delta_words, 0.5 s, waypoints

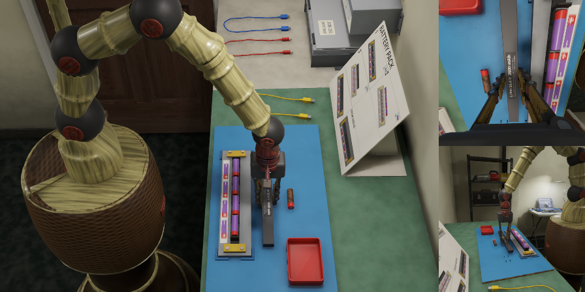R 57 1281 956, -1 100 0, -100 -1 4, 29. Camera 1320, -5 74 67, 100 6 0

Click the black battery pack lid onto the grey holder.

R left 40 up 43 away 7 tipaway 0 close 29
